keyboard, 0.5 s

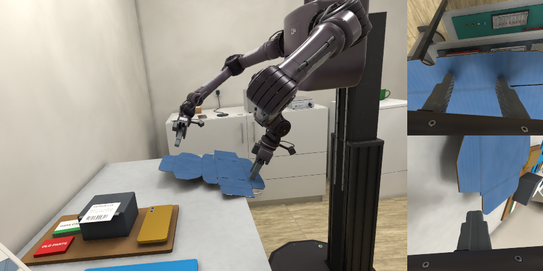R -153 315 1087, -24 58 -78, 22 -75 -63, 0. L 154 401 882, -46 88 10, -23 0 -97, 55. Base. Camera 1227, -3 26 97, 100 10 0

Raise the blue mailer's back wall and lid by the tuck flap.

R> a26 f44 s7 k7 l2
